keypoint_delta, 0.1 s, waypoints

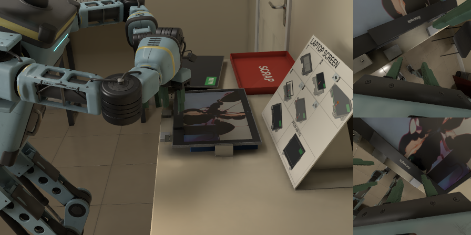R -40 566 1207, 1 100 0, 80 -1 -60, 48. L -114 606 1307, 9 86 -49, -66 -31 -68, 50. Base. Camera 657, -2 45 89, 100 5 0

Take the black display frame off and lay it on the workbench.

R502500504497500496503500506 L496501505503498496511494490 B500500500
